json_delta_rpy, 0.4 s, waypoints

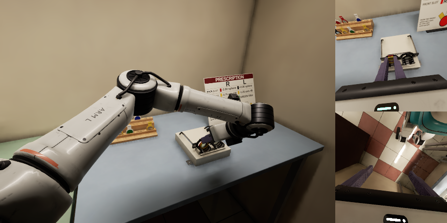R 346 -273 318, 0 0 -100, 0 100 0, 128. L 607 332 108, 26 66 -71, 93 -37 0, 18. Base. Head 46 26. Camera 134 66 477, 63 65 -43, 72 -70 0

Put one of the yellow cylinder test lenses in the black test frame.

{"left": {"position": {"x": 0.1, "y": 0.3, "z": -8.6}, "grip": 0.26}}
